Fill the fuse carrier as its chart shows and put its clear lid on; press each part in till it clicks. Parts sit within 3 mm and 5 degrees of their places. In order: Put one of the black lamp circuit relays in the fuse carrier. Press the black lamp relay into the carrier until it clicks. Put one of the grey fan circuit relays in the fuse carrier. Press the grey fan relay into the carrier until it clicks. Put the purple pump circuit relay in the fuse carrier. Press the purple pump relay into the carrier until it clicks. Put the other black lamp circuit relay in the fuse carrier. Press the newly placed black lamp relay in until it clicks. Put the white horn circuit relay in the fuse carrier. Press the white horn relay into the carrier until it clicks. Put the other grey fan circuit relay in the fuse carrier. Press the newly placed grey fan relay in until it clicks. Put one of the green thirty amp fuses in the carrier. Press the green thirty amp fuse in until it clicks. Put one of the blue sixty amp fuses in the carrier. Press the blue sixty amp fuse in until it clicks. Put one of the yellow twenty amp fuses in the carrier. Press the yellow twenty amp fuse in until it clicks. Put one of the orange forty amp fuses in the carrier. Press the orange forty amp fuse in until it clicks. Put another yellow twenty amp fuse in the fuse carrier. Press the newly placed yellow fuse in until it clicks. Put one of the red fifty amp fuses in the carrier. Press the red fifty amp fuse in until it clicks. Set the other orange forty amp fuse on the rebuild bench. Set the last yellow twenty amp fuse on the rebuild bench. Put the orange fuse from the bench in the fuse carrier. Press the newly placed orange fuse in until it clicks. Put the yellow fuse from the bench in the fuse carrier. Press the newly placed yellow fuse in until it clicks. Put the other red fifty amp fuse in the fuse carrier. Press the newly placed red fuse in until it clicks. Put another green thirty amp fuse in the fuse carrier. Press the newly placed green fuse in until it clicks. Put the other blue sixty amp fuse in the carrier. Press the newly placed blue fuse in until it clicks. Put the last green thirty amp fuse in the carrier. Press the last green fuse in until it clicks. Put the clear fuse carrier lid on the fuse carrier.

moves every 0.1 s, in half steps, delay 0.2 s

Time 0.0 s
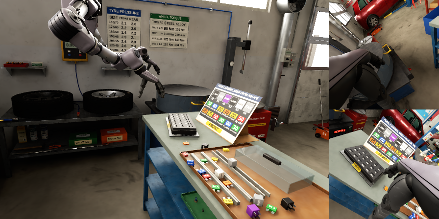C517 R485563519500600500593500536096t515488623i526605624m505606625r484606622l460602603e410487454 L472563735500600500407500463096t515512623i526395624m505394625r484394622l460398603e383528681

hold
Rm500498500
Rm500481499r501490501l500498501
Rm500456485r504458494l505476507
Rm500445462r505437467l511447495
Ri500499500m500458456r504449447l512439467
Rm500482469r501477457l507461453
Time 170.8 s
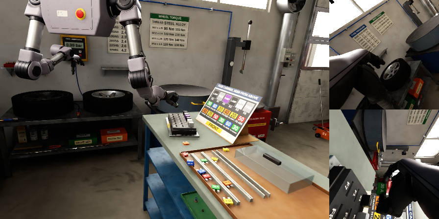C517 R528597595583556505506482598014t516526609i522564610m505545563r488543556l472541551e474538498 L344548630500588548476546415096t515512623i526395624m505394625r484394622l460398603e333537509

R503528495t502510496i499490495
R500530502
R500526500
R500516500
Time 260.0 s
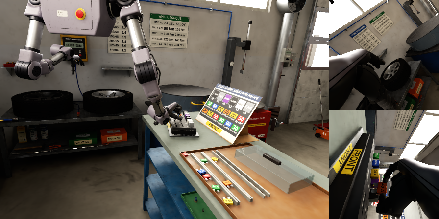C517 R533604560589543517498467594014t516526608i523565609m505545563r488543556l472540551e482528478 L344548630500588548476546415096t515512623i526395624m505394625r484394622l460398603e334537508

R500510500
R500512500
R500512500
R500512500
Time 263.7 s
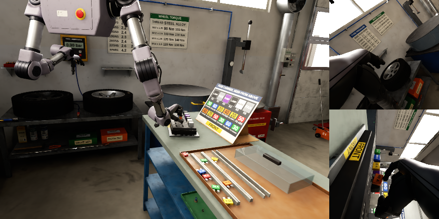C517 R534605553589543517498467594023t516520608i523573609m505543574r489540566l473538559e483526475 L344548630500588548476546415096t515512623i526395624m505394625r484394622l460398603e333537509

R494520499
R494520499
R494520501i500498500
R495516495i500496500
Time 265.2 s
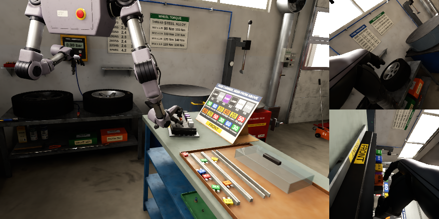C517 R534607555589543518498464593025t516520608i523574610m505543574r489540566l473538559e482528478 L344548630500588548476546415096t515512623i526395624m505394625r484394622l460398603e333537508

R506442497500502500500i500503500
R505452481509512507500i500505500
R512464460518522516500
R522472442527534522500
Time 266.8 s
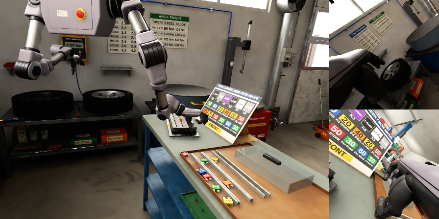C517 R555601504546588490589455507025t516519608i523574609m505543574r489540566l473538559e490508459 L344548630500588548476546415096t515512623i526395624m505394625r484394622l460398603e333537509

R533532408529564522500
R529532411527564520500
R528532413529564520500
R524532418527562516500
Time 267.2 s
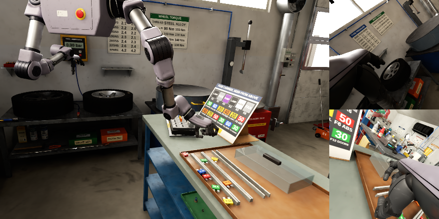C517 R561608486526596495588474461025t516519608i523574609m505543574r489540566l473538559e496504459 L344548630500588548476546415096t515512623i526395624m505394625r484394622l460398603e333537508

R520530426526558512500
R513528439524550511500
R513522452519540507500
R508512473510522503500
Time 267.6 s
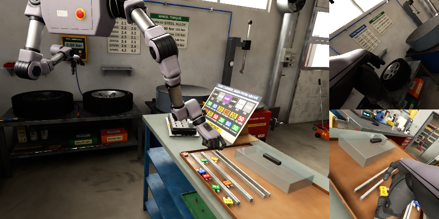C517 R565614470516599506565494425025t516519608i523574609m505543574r489540566l473538559e500502461 L344548630500588548476546415096t515512623i526395624m505394625r484394622l460398603e333537508

R503504492502508502500
hold
hold
R500514498
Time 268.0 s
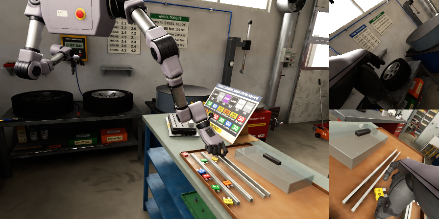C517 R566617465514598510554501416025t516519608i523574609m505543574r489540566l473538559e501503463 L344548630500588548476546415096t515512623i526395624m505394625r484394622l460398603e333537509

R500528498
R500532498
R502528500
R502522498
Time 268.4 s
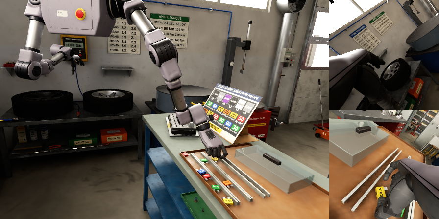C517 R566620465514599510554501416025t516519608i523574609m505543574r489540566l473538559e500506464 L344548630499588548476546415096t515512623i526395624m505394625r484394622l460398603e334537508

R498520500
R498514500
R500510500
R502504500500500498500
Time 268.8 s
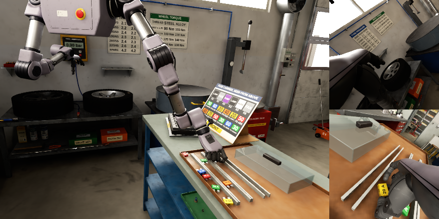C517 R566625465514599510554501416025t516519608i523574609m505543574r489540566l473538559e498512468 L344548630500588548476546415096t515512623i526395624m505394625r484394622l460398603e334537508

R500504500i500500501
hold
hold
Rt500504501i500498501
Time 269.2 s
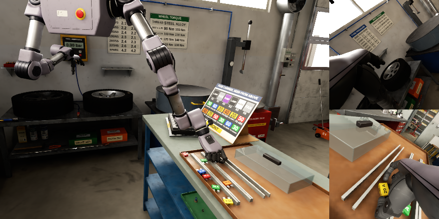C517 R566625465515598510554501416025t515519608i523573609m505543574r489540566l473538559e497513469 L344548630500588548476546415096t515512623i526395624m505394625r484394622l460398603e333537508

Rt500506501i499496501
hold
Ri499495500
Ri499495500
Ri499495500
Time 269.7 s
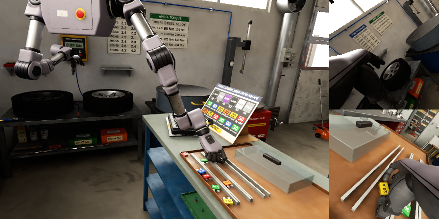C517 R567625465515598510554500416021t515522608i523571610m505543574r489540566l473538559e497513469 L344548630500588548476546415096t515512623i526395624m505394625r484394622l460398603e333537508

Rt500497500i499495500
Rt500498500i500499500
Rt501502500i500498499
Rt501506500i500497499m500500497r500500497l500500498
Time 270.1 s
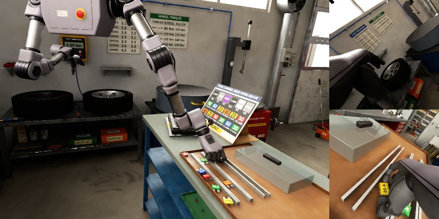C517 R567625465515598510554500416018t515522608i523566610m505543574r489540566l473538559e497513469 L344548630500588548476546415096t515512623i526395624m505394625r484394622l460398603e333537508

Rt501507499i500495498
Rm500500497r500500497l500500497
R500504498t500506499i499493498m500500497r500500497
Rm500500497l500500498
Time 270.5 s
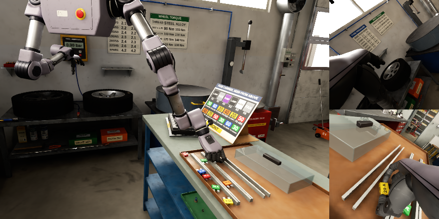C517 R566625465515598510554501416016t515524607i523566609m505543571r489540563l473538557e497513469 L344548630500588548476546415096t515512623i526395624m505394625r484394622l460398603e333537508

R500500498m500500497r500500497l500500498
R500496498
R500488498m500500497r500501497l500501498
R500478498
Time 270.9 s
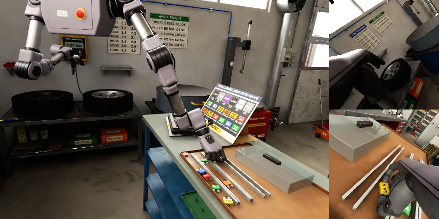C517 R566625465515598510554501416016t515524608i523566610m505543568r489540560l473538555e497513469 L344548630500588548476546415096t515512623i526395624m505394625r484394622l460398603e333537508

R500466498m500500497r500501498l500501498
R500454498t501506499m500501498r500501498l500501498
R500458500t501503499i500496498
Rt501504499i500495498l500501499
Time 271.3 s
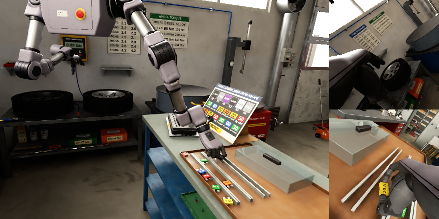C517 R566620465515598510554500416015t515525608i523565610m505543564r488541557l473539553e499509465 L344548630500588548476546415096t515512623i526395624m505394625r484394622l460398603e333537509

Rt501505498i500494498r500501500
Rt500503499i500496499r500500501
R500500500m500500502r500500502l500500501
R496494511498492500500r500499502l500499502
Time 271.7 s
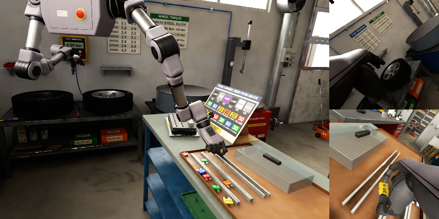C517 R566616465515598510554500416015t515525608i523565610m505544564r488543556l472540551e502502462 L344548630500588548476546415096t515512623i526395624m505394625r484394622l460398603e333537509

R487486532496482501500m500500502
R479478550496472501500
R473474563496466499500
R467472567496462499500i500495498r500500501
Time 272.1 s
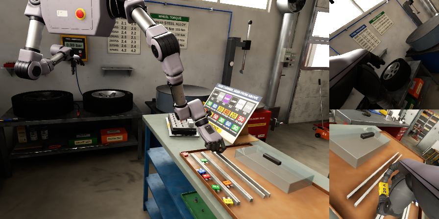C517 R565614469514599509561499421016t515525608i523566610m505544566r488542558l473539553e502501461 L344548630500588548476546415096t515512623i526395624m505394625r484394622l460398603e333537509

R464474572496462499500t501504499r500501500
R460484573498462498500t501505498i500494497m500500499r500501499l500501499
R454498573502462500500i500493497m500500498r500501498l500501498
R448514572505462503500t501506498
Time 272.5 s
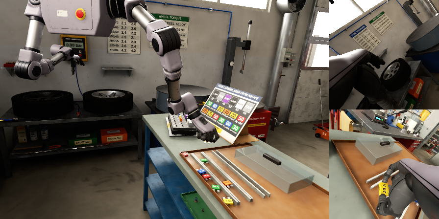C517 R558608483512599509579496439015t515525608i523566610m505544566r488542559l473539553e503496458 L344548630500588548476546415096t515512623i526395624m505394625r484394622l460398603e333537508

R442524575505462505500m500501498r500500498
R440530573507464505500
R443532569507466503500
R459536548504474501500
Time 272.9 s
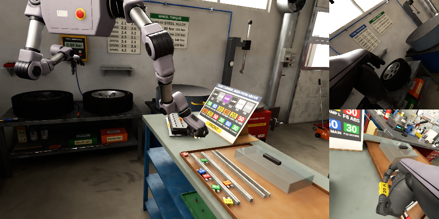C517 R547611498507599514593498462016t515525608i523565610m505545563r488543556l472540551e497500457 L344548630499588548476546415096t515512623i526395624m505394625r484394622l460398603e334537508

R479544525t500505499i499494498
R495548505500496502500t500505498
R500546500
R502536498i500493497
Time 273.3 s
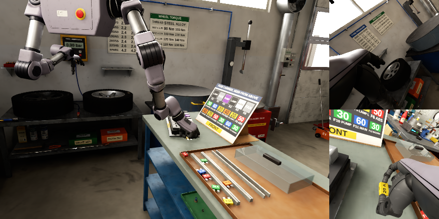C517 R539619507504598517597500476016t515525609i523565610m505545563r488543556l472540551e488509459 L344548630499588548476546415096t515512623i526395624m505394625r484394622l460398603e334537508

R500524500i500494497
R500514498t501502499i500496498r500500501
R500506500m500499502r500500502l500500501
Rm500499503r500499502l500499502
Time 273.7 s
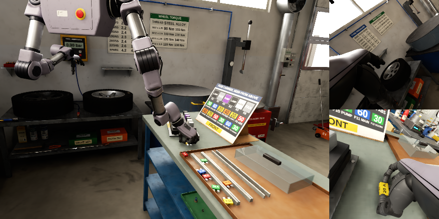C517 R539626507503599517597501477016t515525608i523565610m505545563r488543556l472540551e485515463 L344548630499588548476546415096t515512623i526395624m505394625r484394622l460398603e334537508

Rt501503499r500499502
Rt500504499i499495498m500500501r500500501
Rt500502499i500497499m500500499l500500499
Rt500499500i500499500r500501499
Ri500501500r500500499
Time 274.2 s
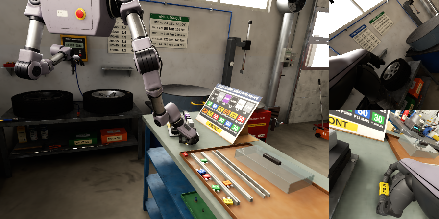C517 R539626507503599517597501477015t515525608i523565610m505544566r488542558l473539553e484516463 L344548630500588548476546415096t515512623i526395624m505394625r484394622l460398603e333537508

hold
R500502500t500499500i500502500
Rt500498500i500502500
Rt500494501i501506500m500500501l500500501
Rt500493501i501509500m500499505r500499504l500499504
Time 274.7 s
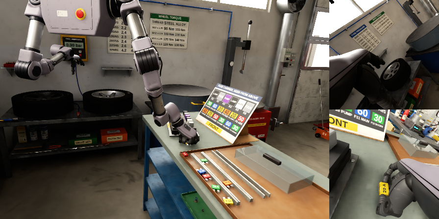C517 R540626507503599517597501477017t515524608i523567609m505544565r488542557l473539552e485516463 L344548630500588548476546415096t515512623i526395624m505394625r484394622l460398603e333537508

Rt500492501i501509500m500500506r500498506l500499505
Ri500507500m500500506r500498506l500499505
R500496500m500500505r500499505
R500488500t500500501i500501500l500500503
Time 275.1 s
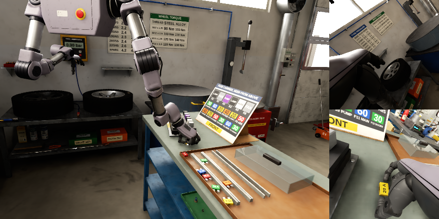C517 R540626506503599517597501477027t515518608i523575609m505543569r489541561l473538556e485516463 L344548630500588548476546415096t515512623i526395624m505394625r484394622l460398603e333537508

R500474500t500502500i500499500l500500501
R500460500t501505499i500495499m500500499r500500499l500500499
R502462498494496501500t500502499i500497500m500500501r500500501l500499500
R503476493484488502500i500497500
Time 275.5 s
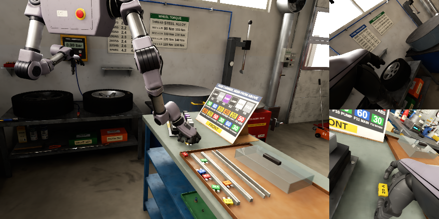C517 R540624507503599517597501477030t515516609i524578609m505543574r489540566l473538559e486514462 L344548630500588548476546415096t515512623i526395624m505394625r484394622l460398603e333537509

R507490491472478504500t500504500i500496500m500500499r500500499l500500499
R509492491465472507500t500501501i500499501m500501500r500501500l500500501
R511490490459466510500m500500501r500500501
R509488491458462514500m500500501r500500501l500500501
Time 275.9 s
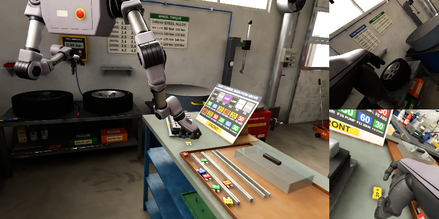C517 R540618505501600507599500484025t515519608i523573609m505543574r489540566l473537559e489509459 L344548630500588548476546415096t515512623i526395624m505394625r484394622l460398603e333537508

R507488491458460516500t500499500i500501500
R505488493456460520500
R503488495457458522500
R502486498457458526500
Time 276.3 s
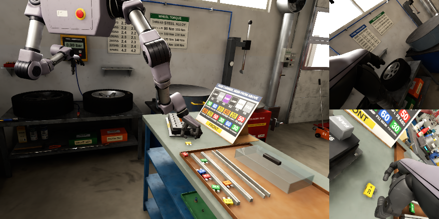C517 R542616502494597477599508509025t516519609i523573610m505544574r489540566l473537559e495507461 L344548630500588548476546415096t515512623i526395624m505394625r484394622l460398603e333537508

R500488498458456528500
R496488501460456530500
R492490499462456532500
R492488501463456536500
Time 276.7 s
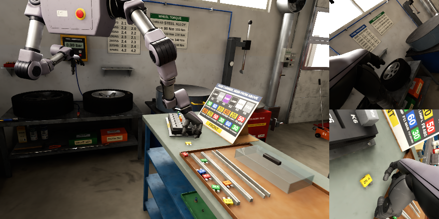C517 R542613500489584447590531531025t515519609i523574610m505544574r489540566l473537559e501506464 L344548630500588548476546415096t515512623i526395624m505394625r484394622l460398603e333537508

R490490503463454538500
R489490506467454539500
R488492504468454543500
R490492501470454545500
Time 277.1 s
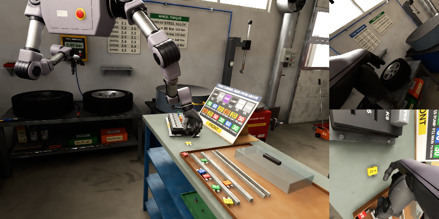C517 R540610499492565425567560544025t515519609i523574610m505544574r489540566l473537559e504508469 L344548630500588548476546415096t515512623i526395624m505394625r484394622l460398603e334537508

R490492503475454548500
R488494500477454550500
R490496499479454550500
R490498499481454551500
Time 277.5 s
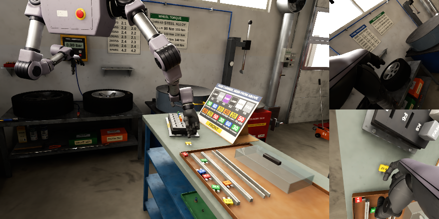C517 R538608499501547412528584545025t515519609i523574610m505544574r489540566l473537559e505512475 L344548630499588548476546415096t515512623i526395624m505394625r484394622l460398603e334537508

R492500497486456555500
R493502495490456558500
R493506495494454559500
R495508497500456557500
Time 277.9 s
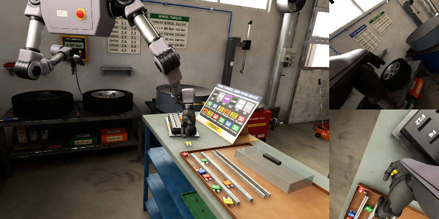C517 R537607499515538409483592536025t515519609i523574610m505544574r489540566l473537559e505516480 L344548630499588548476546415096t515512623i526395624m505394625r484394622l460398603e334537508

R496512501506456558500
R500512502512458557500
R503514508521458558500
R506514511526458555500
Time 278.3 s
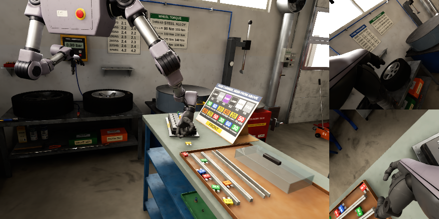C517 R536609498526546415438576522025t515519609i523574610m505544574r489540566l473537559e505518485 L344548630499588548476546415096t515512623i526395624m505394625r484394622l460398603e334537508

R509516517532458552500
R510516525533460550500
R513514531535460545500
R511512537534462541500
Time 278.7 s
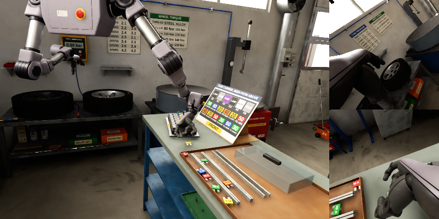C517 R537613501527569433410543509025t515519609i523574610m505544574r489540566l473537559e508518488 L344548630500588548476546415096t515512623i526395624m505394625r484394622l460398603e333537508

R509510537530466538500
R505508538523470533500
R500504528515480522500
R498502514508490511500
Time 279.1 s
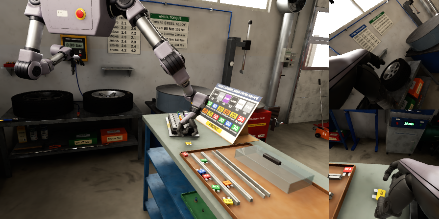C517 R538616509517589458401514490025t515519609i523574610m505544574r489540566l473537559e511518495 L344548630500588548476546415096t515512623i526395624m505394625r484394622l460398603e334537508

hold
hold
hold
R503514492500524500500t500502500i500499500
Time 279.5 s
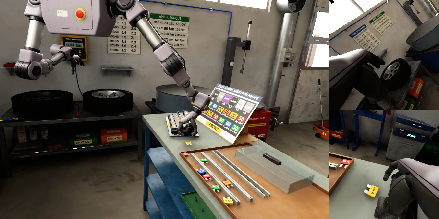C517 R538617513511593465402504482025t515519609i523574610m505544574r489540566l473537559e510520499 L344548630500588548476546415096t515512623i526395624m505394625r484394622l460398603e334537508

R506530483500544500500t500505499i500496499m500500498r500500498l500500499
R507534479500538500500t500502500i500499500m500499500r500500499l500501500
R501532482i500499500m500500501r500500501l500500501
R500528486m500500501r500500501l500500501
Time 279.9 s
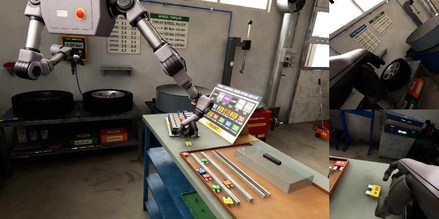C517 R539621510504593464400504501021t516522608i523572609m505544573r489540565l473537559e511521502 L344548630500588548476546415096t515512623i526395624m505394625r484394622l460398603e333537508

R501522490500500498500t500499500
R502516498
R500512498
hold
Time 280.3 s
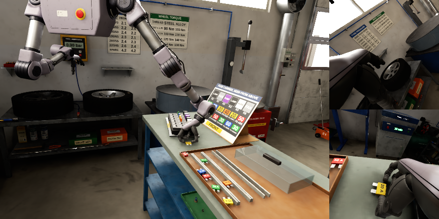C517 R539626508503593464400505504022t515521609i523572610m505543574r489540566l473538560e509524511 L344548630499588548476546415096t515512623i526395624m505394625r484394622l460398603e334537508

hold
hold
Rt500503501i500497501
Rt499505501i499496501
hold
